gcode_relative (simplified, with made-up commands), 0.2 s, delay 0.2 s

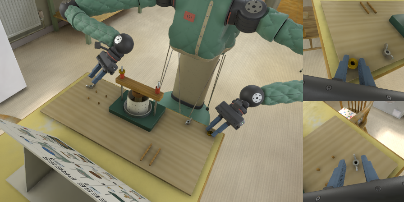R 703 -249 65, 62 -37 -69, -51 -86 0, 36. L 652 312 28, 69 -39 -61, -49 -87 0, 23. Base. Camera 1281 327 704, -65 -31 -69, -50 86 9

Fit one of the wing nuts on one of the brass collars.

T2 G91 G1 X1.5 Y-4.8 Z18.3 A-0.1 B0.1 C0.5 S16.7
